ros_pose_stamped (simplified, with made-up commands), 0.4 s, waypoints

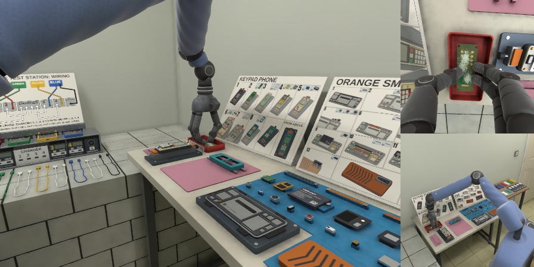R 855 51 31, -1 0 -100, -98 19 1, 19, tips 0 -21 177, 15 21 178, -15 20 178. Base. Camera 209 -685 303, 62 74 -25, 76 -65 -3
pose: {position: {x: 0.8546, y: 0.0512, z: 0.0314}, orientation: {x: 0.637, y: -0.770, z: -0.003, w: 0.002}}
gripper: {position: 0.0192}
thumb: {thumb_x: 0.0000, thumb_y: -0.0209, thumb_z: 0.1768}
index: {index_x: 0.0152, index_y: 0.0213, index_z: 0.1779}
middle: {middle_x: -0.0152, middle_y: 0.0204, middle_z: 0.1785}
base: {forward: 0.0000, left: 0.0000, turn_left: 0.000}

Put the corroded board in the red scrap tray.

pose: {position: {x: 0.8546, y: 0.0518, z: 0.0307}, orientation: {x: 0.637, y: -0.771, z: -0.002, w: 0.002}}
gripper: {position: 0.0229}
thumb: {thumb_x: 0.0000, thumb_y: -0.0240, thumb_z: 0.1767}
index: {index_x: 0.0152, index_y: 0.0223, index_z: 0.1779}
middle: {middle_x: -0.0152, middle_y: 0.0223, middle_z: 0.1784}
base: {forward: 0.0000, left: -0.0002, turn_left: -0.001}
